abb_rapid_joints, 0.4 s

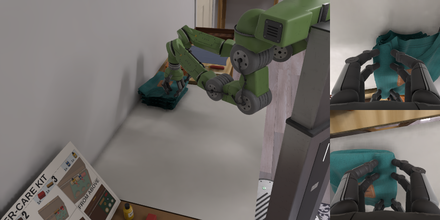R joints -28 51 17 33 140 121 -45, 631 99 90, 4 6 -100, -85 -52 -6, 29, tips 18 -22 147, 18 23 147, -18 22 147, -18 -22 147. L joints 3 -11 80 43 48 -134 -103, 545 228 88, 11 2 -99, 85 52 11, 23, tips 18 20 146, 18 -20 146, -18 -20 147, -18 20 146. Torso joints 643. Base. Camera -579 984 916, 70 -43 -57, -56 -83 -5
T_ROB_R: MoveAbsJ [-27.6,51.2,17.5,33.0,140.3,121.2,-45.0], vmax, fine, tool0;
T_ROB_R: g_MoveTo 29.0;
T_ROB_R: Set_thumb [18.2,-22.3,146.5];
T_ROB_R: Set_index [18.4,22.6,146.9];
T_ROB_R: Set_middle [-18.4,22.0,147.1];
T_ROB_R: Set_ring [-18.4,-21.8,146.6];
T_ROB_L: MoveAbsJ [3.1,-10.7,80.1,42.6,48.4,-133.6,-102.7], vmax, fine, tool0;
T_ROB_L: g_MoveTo 23.4;
T_ROB_L: Set_thumb [18.4,19.6,146.4];
T_ROB_L: Set_index [18.4,-19.8,146.2];
T_ROB_L: Set_middle [-18.4,-19.5,146.7];
T_ROB_L: Set_ring [-18.4,20.1,146.4];
Set_torso [643.2];
Set_base [0.0,0.0,0.0];

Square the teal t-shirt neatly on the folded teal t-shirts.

T_ROB_R: MoveAbsJ [-27.7,51.1,17.4,33.1,140.4,120.9,-44.8], vmax, fine, tool0;
T_ROB_R: g_MoveTo 29.1;
T_ROB_R: Set_thumb [18.2,-22.4,146.5];
T_ROB_R: Set_index [18.4,23.0,147.0];
T_ROB_R: Set_middle [-18.4,22.1,147.2];
T_ROB_R: Set_ring [-18.4,-22.4,146.8];
T_ROB_L: MoveAbsJ [3.1,-10.5,79.2,42.8,47.8,-132.8,-103.2], vmax, fine, tool0;
T_ROB_L: g_MoveTo 23.8;
T_ROB_L: Set_thumb [18.4,19.8,146.2];
T_ROB_L: Set_index [18.4,-20.2,146.3];
T_ROB_L: Set_middle [-18.4,-19.9,146.5];
T_ROB_L: Set_ring [-18.4,20.3,146.4];
Set_base [0.1,0.0,0.0];
